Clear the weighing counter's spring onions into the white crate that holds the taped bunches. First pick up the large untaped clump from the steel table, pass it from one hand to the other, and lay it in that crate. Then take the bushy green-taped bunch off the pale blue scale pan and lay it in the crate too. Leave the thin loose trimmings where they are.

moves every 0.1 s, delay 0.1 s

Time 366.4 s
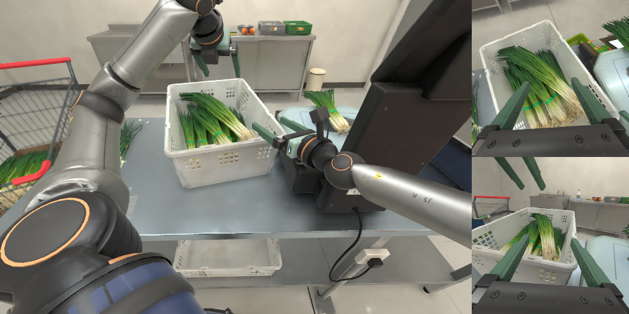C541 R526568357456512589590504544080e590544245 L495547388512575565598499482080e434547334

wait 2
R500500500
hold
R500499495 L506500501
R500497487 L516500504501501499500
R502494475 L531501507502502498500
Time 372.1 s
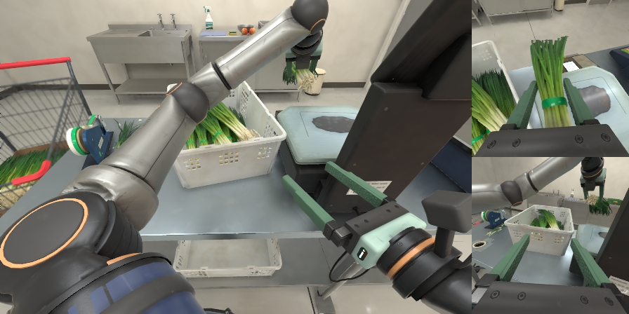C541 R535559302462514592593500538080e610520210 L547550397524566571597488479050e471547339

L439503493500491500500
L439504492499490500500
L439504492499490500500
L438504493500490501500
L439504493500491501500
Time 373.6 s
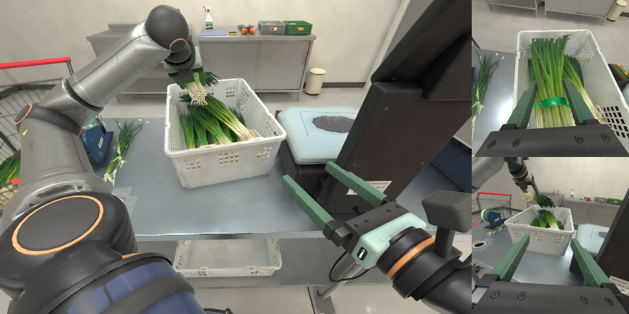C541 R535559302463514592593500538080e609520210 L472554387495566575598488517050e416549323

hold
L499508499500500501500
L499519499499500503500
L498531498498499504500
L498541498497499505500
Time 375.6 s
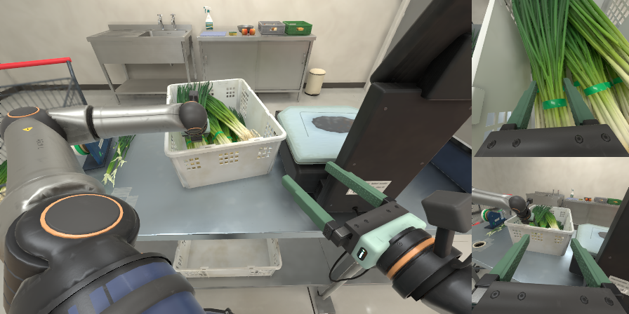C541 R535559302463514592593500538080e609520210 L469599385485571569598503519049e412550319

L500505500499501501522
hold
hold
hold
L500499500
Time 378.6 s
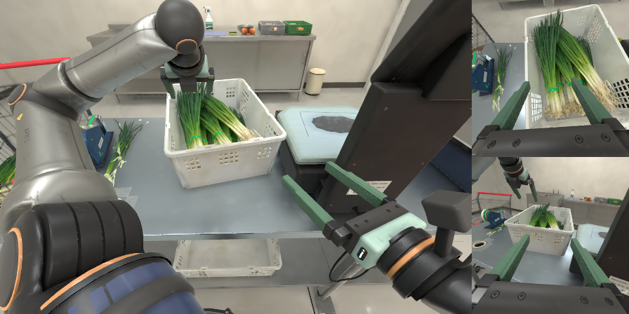C541 R535559302463514592593500538080e610520210 L474553369484572567598506518080e419539324

L500499500
hold
hold
hold
hold
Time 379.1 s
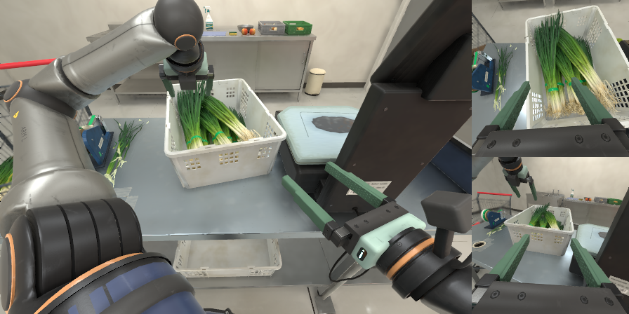C541 R535559302463514592593500538080e610520210 L474553368484572567598506518080e419539323

hold
hold
hold
hold
hold
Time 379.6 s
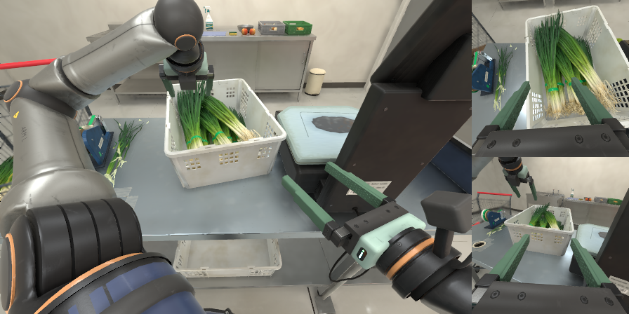C541 R535559302463514592593500538080e610520210 L474553368484572567598506518080e419539323

done
